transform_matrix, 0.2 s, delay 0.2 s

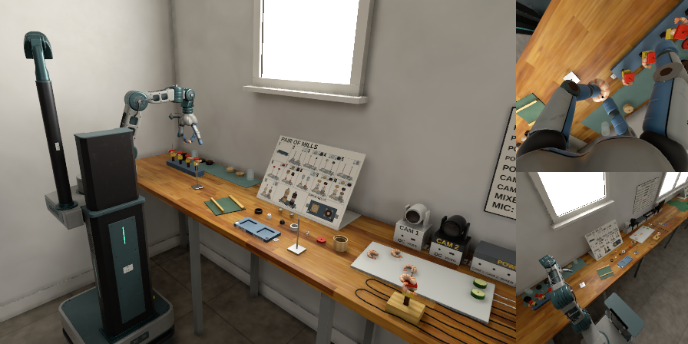R 12 -547 1101, 2 -4 -100, -3 -100 3, 14, tips 0 -17 157, 111 0 148, 0 16 157, -111 0 148. Base. Camera -1546 554 1558, 64 -70 -33, -73 -68 2
matrix: 0.999 -0.034 0.024 0.012 -0.033 -0.999 -0.035 -0.547 0.025 0.034 -0.999 1.101; gripper: 0.014; thumb: 0.000 -0.017 0.157; index: 0.111 0.000 0.148; middle: 0.000 0.016 0.157; ring: -0.111 0.000 0.148
base: 0.000 0.000 0.000

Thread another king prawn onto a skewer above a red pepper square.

matrix: 0.999 -0.034 0.025 0.011 -0.033 -0.999 -0.035 -0.547 0.026 0.034 -0.999 1.101; gripper: 0.000; thumb: 0.000 -0.015 0.157; index: 0.110 0.000 0.149; middle: 0.000 0.012 0.156
base: 0.017 0.000 0.001
